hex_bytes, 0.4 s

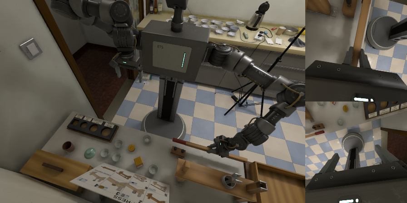R -112 472 541, 0 100 0, -95 0 32, 110. L 361 851 307, -45 89 11, 30 4 95, 19. Base. Camera 924, 1 78 63, 100 -1 0

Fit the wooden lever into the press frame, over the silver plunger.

800800800800800800000AA654C43892A7E3892FFF800800800
